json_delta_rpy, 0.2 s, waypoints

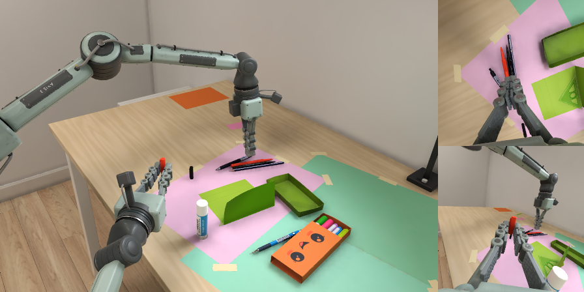R 413 369 135, 0 100 0, 100 0 0, 11. L 587 625 56, 11 -2 -99, 48 -88 7, 0. Camera 631 -272 589, -13 85 -51, 99 15 1

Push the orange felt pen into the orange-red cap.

{"right": {"position": {"x": -0.1, "y": -0.3, "z": 0.1}, "grip": 0.00}, "left": {"position": {"x": 12.9, "y": 6.3, "z": -6.5}, "rotation": {"roll": 0.0, "pitch": 0.0, "yaw": -1.3}}}
